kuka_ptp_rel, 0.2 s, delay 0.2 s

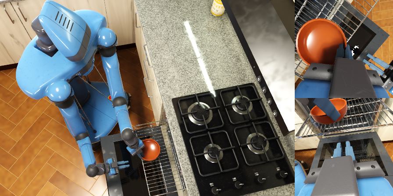R joints 34 13 109 66 -97 -57, 553 -288 574, 60 69 -40, 75 -66 0, 14. L joints -43 51 75 -15 -102 18, 607 -201 622, 45 -8 -89, -30 -95 -7, 6. Torso joints 204. Camera 853 -567 2338, -22 38 -90, 85 53 2

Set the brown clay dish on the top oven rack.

R: PTP_REL {A1 0.04, A2 -0.14, A3 -0.10, A4 -0.01, A5 0.07, A6 -0.25}
L: PTP_REL {A1 0.00, A2 0.26, A3 0.15, A4 -0.03, A5 -0.39, A6 -0.11}
L: GRIP(0.0)
SET_torso({t1 -3.9})
